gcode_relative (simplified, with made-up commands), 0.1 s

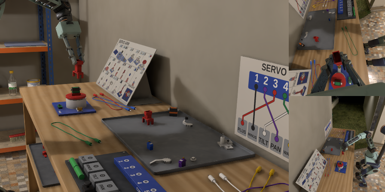R 494 146 270, 12 -54 -83, -97 -24 1, 26. Base. Camera 91 -1502 540, 39 88 -25, 91 -40 1

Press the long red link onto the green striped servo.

G91 G1 X0.0 Y8.0 Z-3.8 A-0.5 B-0.6 C7.3 S0.0
